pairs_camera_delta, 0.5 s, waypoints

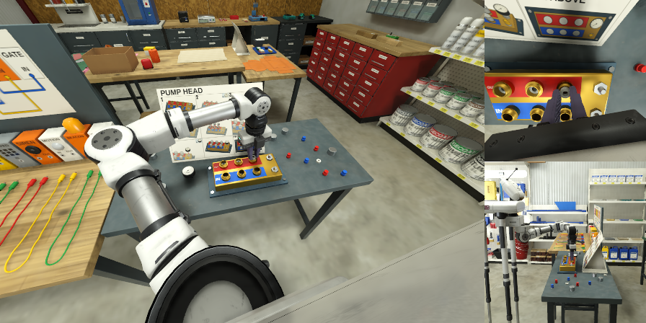R 44 -25 636, 1 66 75, 90 -32 28, 17. Base. Head -18 48. Camera 540, 0 -67 -74

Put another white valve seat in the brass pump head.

position x=+0 y=+2 z=+2 rotation rx=+0.1 ry=+0.0 rz=+0.0 grip=+17
